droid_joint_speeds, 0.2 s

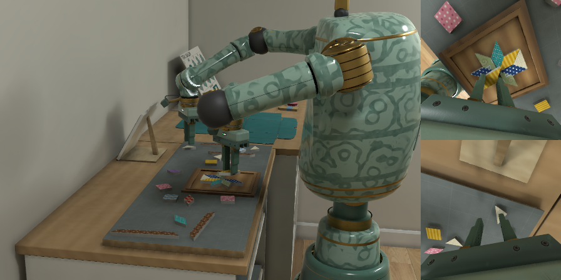R joints 97 45 -118 81 116 -74 26, 529 -321 62, 0 1 -100, 48 -88 -1, 35. L joints 78 12 -96 106 102 -104 -5, 350 -12 68, 0 0 -100, 72 -69 0, 25. Torso joints 349. Base. Camera 179 1568 594, 14 -95 -27, -99 -15 1

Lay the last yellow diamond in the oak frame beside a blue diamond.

[-0.01, -0.01, -0.13, -0.32, 0.15, 0.12, -0.14, 0.68, -0.08, -0.19, -0.06, -0.03, -0.12, 0.00, 0.01, 0.82, -0.007, 0.000, 0.000, 0.00]
